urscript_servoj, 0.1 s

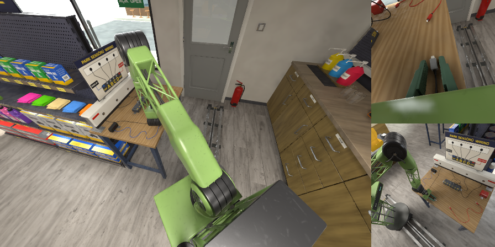R joints -4 57 131 -141 64 6, 805 -83 860, 67 -52 -53, -61 -79 1, 27. Torso joints 734. Base. Camera 7 155 1652, 56 -33 -76, -51 -86 0
servoj([-0.0714, 0.9980, 2.2888, -2.4660, 1.1245, 0.1006])
rq_move(189)
set_torso([0.734])
set_base([0.000, 0.000, 0.0000])

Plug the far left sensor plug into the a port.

rq_move(255)
